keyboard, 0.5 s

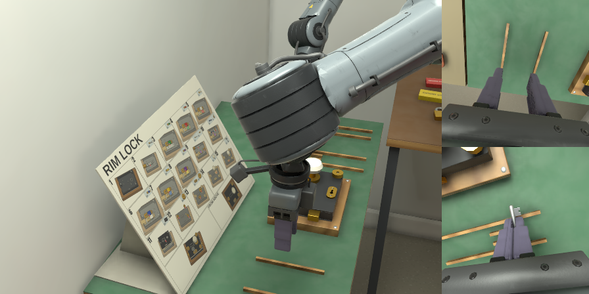R 189 783 1290, -9 98 -19, -91 -1 40, 5. L 107 696 836, 0 100 0, 31 0 95, 40. Base. Camera 826, -1 52 86, 100 2 0

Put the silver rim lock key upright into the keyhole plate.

R> d5 r91 s14 k5 e15 l3 x5
